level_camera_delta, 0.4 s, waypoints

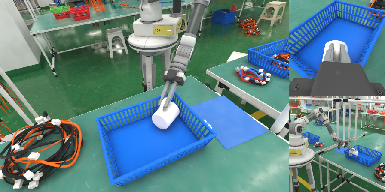R 42 403 430, -44 49 -75, -81 15 57, 14. Camera 510, -5 64 77, 100 8 0

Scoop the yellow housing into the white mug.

R503503500506479498486
